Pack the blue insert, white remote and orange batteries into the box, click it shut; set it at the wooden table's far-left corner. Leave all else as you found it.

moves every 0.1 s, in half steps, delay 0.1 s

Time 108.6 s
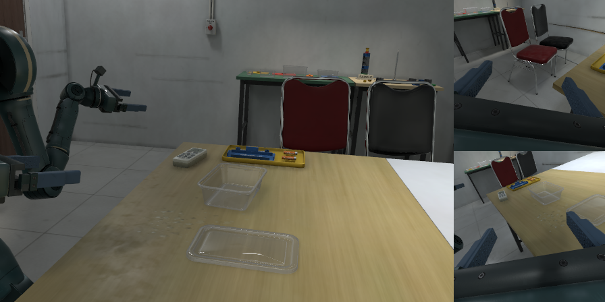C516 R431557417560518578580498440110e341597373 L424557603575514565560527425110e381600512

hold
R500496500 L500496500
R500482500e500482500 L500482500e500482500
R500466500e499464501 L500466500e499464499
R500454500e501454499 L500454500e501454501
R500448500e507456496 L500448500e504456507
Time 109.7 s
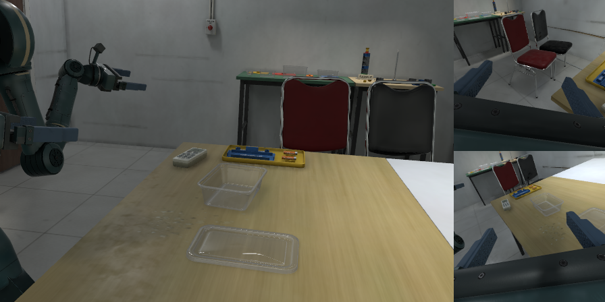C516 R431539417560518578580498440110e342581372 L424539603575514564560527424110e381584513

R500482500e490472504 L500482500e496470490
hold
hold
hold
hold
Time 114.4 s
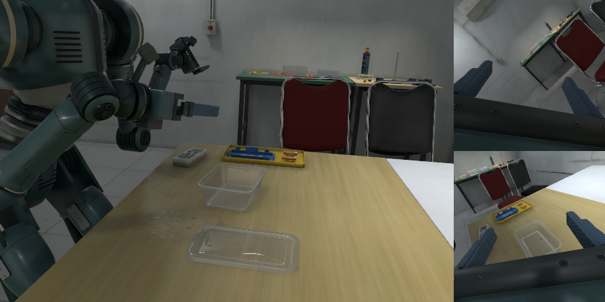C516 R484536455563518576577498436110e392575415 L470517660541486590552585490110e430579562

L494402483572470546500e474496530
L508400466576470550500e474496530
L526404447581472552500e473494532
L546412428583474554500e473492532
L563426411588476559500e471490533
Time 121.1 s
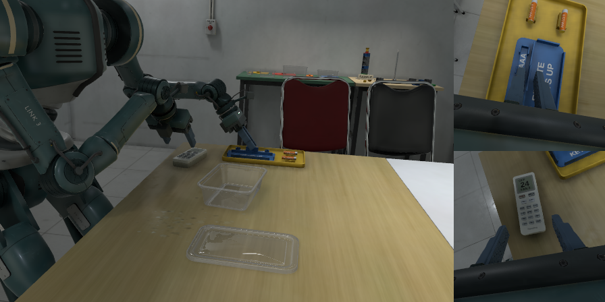C516 R469577538523575562594500466068e423570446 L522587575560579490484500401015e422548615

L500500500500500500497
hold
L500500500500500500497
hold
hold
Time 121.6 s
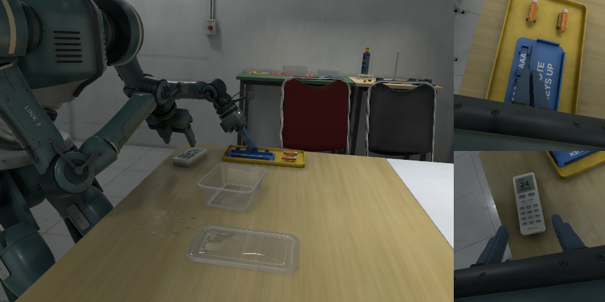C516 R469577538523575562594500466068e423570446 L522587575560579490484500401002e422548615

hold
hold
L500472500
L500442497
L501422490500504500500
L499418480500510500500
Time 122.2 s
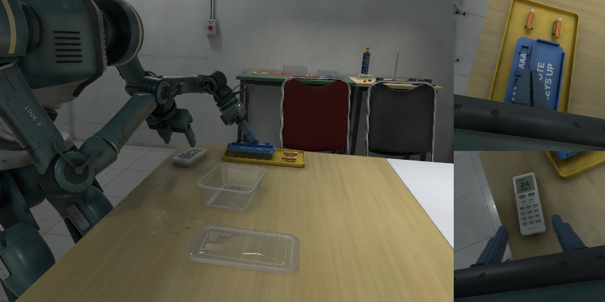C516 R469577538523575562594500466068e423570446 L522579574560579490484500401002e423546616

L496442458500522500500
L496474435500532500500
L495494427500536500500e533474509
L494500425500538500500
L492502427499538499500
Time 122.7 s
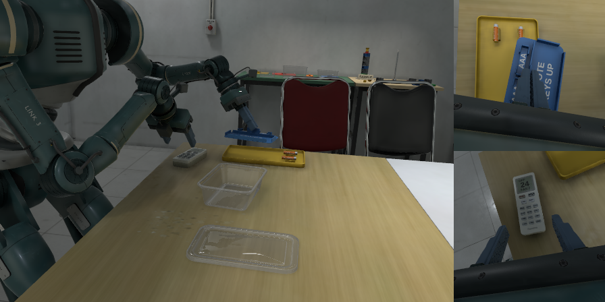C516 R469576538523575562594500466068e423570446 L521569560555580476459500409002e431539619

L492502427499538499500
L492502427500538500500
L492502427500538500500
L492504427499538501500
L491504428499538501500
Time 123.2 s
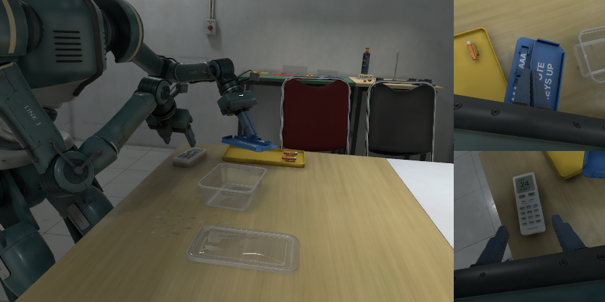C516 R469577538523575562594500465068e423570446 L518570540543580458430500429002e443535618

L490502427499538499500
L490502427499538499500
L490504427499538501500
L490504430500538500500
L490502430500538500500
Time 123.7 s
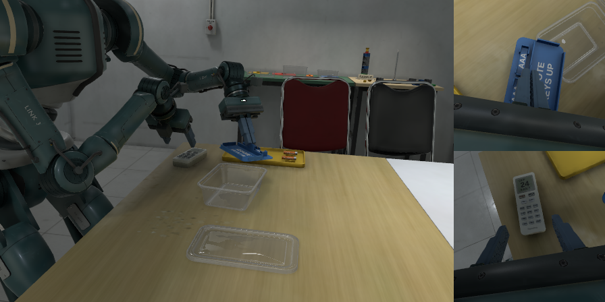C516 R469577538523575562594500465068e423570446 L516571520525579445409500458002e454543609

L490502430500538500500
L490502430500538500500
L488504431499538501500
L488504431499536501500
L488502431500536500500
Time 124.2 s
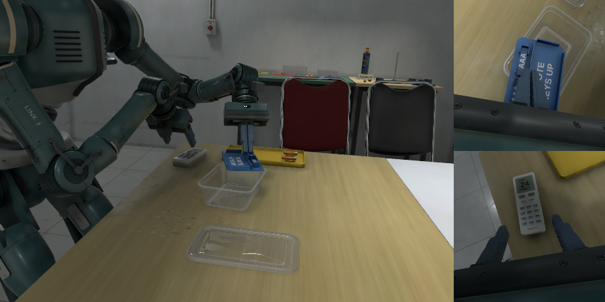C516 R469577538523575562594500465068e423570446 L513572501504579439400499493002e466549594

L490502432500538500500
L490502435500536500500
L490502446500530500500
L493502461500522500500
L498500479499512499500
